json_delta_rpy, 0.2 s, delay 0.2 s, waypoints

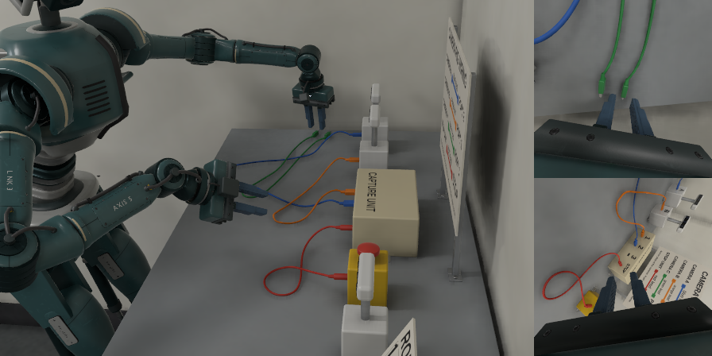R 467 -133 983, 72 51 -47, -3 70 71, 26. L 506 549 885, 7 18 -98, -93 37 1, 26. Base. Camera 704 -1265 1587, -17 89 -43, 98 17 -5

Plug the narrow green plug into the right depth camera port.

{"right": {"position": {"x": 0.9, "y": -0.3, "z": -0.3}, "rotation": {"roll": -0.3, "pitch": 0.4, "yaw": 0.0}}, "left": {"position": {"x": 1.6, "y": 2.3, "z": -12.0}, "rotation": {"roll": 0.0, "pitch": 0.0, "yaw": 0.9}}, "base": {"forward": 0.3, "left": 0.0, "turn_left": 0.0}}
